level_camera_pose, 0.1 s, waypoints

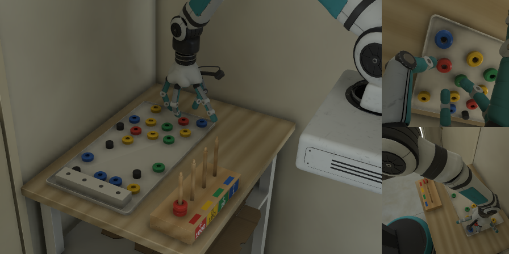R 7 854 1460, 0 100 -1, -89 0 -46, 53, tips 0 -35 147, 112 -37 129, 20 28 147, -20 28 147, -105 -34 136. Base. Camera 915, 2 53 85, 100 -3 0
R502714615500600499411500454053t500500500i500500500m500500500r500500500l500500500 B500500500

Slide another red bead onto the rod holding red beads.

R502715616499600500411500454054i500500501m500499500l496499496
